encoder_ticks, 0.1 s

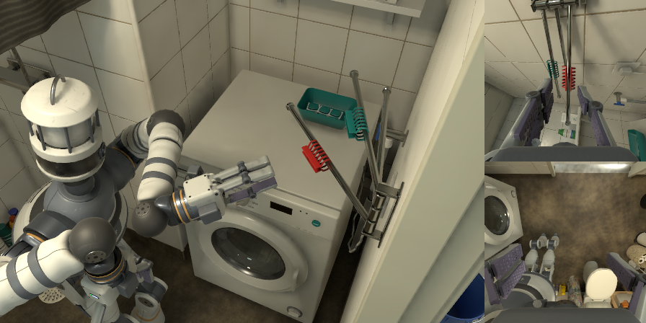R joints 170 38 66 85 -45 -111 45, 345 -220 277, 0 0 -100, 0 -100 0, 120. L joints 156 -9 71 68 -140 -107 -3, 518 48 458, 75 62 23, 17 16 -97, 40. Torso joints 402. Camera 713 -452 1071, -30 62 -73, 91 42 -1
3979,2481,2796,3017,1541,786,2563,120,3827,1943,2857,2818,457,828,2009,40,402

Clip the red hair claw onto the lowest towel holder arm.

3977,2481,2795,3018,1541,788,2563,120,3838,1895,2880,2811,476,775,2015,80,402
